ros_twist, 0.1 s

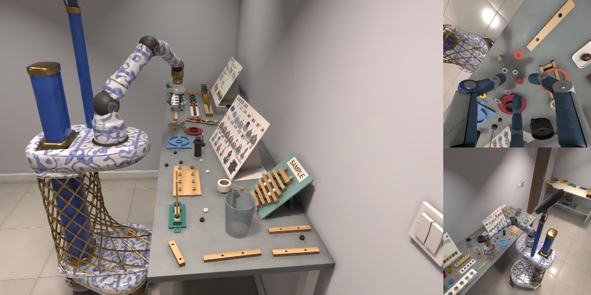R 365 443 109, 0 -2 -100, 97 22 -1, 46, tips 0 -31 147, 26 16 147, -27 15 147. Base. Camera 384 -1266 701, 14 88 -45, 99 -13 5

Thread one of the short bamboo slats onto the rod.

twist: {linear: {x: 0.001, y: 0.252, z: -0.095}, angular: {x: 0.07, y: 0.01, z: -0.57}}
gripper: {position: 0.046}
thumb: {thumb_x: 0.000, thumb_y: 0.000, thumb_z: 0.000}
index: {index_x: 0.000, index_y: 0.000, index_z: 0.000}
middle: {middle_x: 0.000, middle_y: 0.000, middle_z: 0.000}
cmd_vel: {linear: {x: 0.000, y: 0.000}, angular: {z: 0.00}}
